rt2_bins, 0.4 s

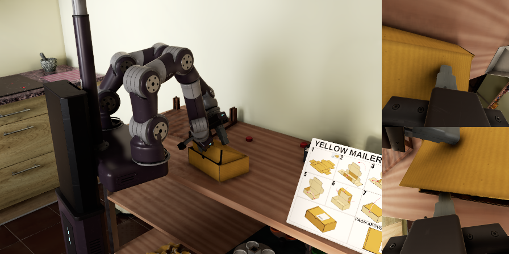R 385 -13 113, 41 53 -75, 26 -85 -46, 0. L 505 -10 111, 5 -56 -83, 19 -81 56, 0. Base. Camera -522 -1378 845, 49 79 -36, 84 -54 -3

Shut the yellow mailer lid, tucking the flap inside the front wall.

0 120 127 115 127 128 129 254 125 128 118 128 128 128 255 128 128 128
